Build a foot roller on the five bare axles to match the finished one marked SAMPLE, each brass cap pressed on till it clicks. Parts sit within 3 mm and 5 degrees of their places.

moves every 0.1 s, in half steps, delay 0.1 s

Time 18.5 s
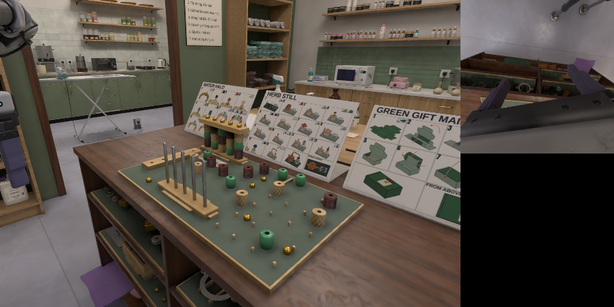C521 R408547342499600500410499544110e368486423

hold
B501499499
B504495496
B509489492
B514483488
B517478485
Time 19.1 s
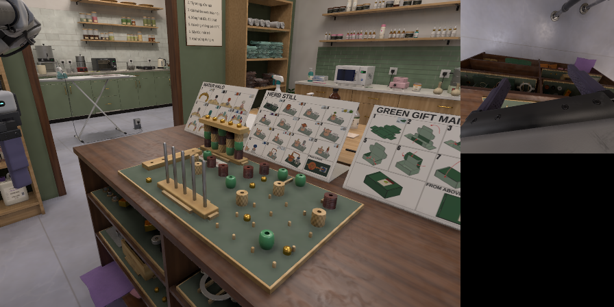C521 R412547341499600500411499545110e376486423

B521474482
B524470479
B527466476
B529463473
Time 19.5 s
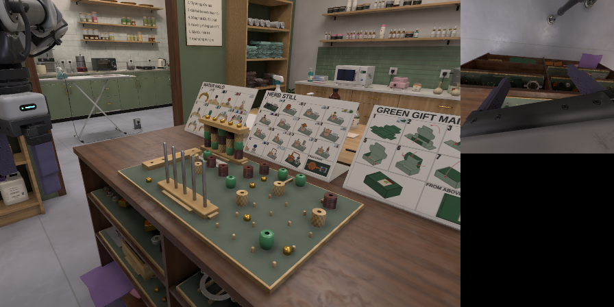C521 R428547337499600500414499550110e398486420

B531460471
B533458470
B534457470
B534457469
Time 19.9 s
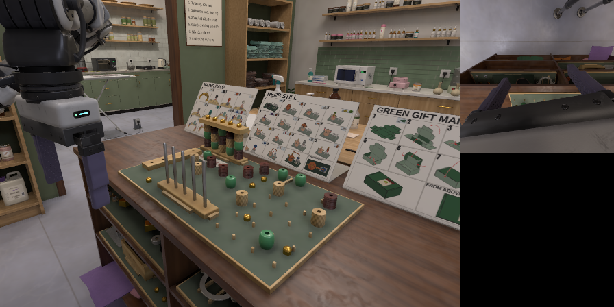C521 R451547329499600500418499558110e429486414

B534457469
B533457470
B532459471
B530462472
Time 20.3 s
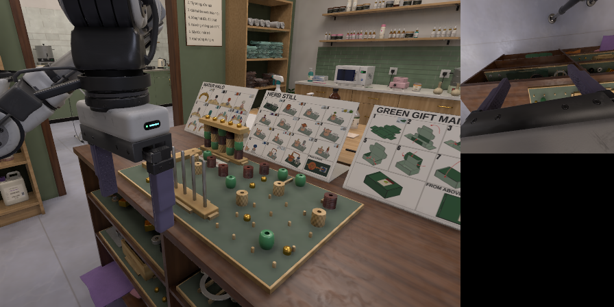C521 R474547318499600500424499565110e460486405

B528465474
B526468477
B523472480
B519476483
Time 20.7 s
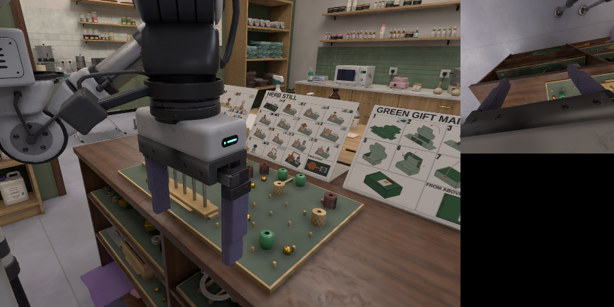C521 R492547308499600501429499570110e483486397

B515481487
B511487491
B506492494
hold
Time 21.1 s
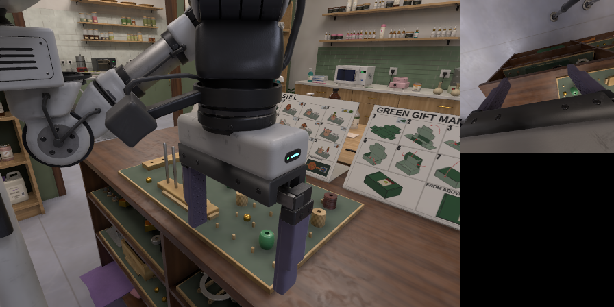C521 R501548303499600501432499573110e493486392

hold
hold
hold
hold
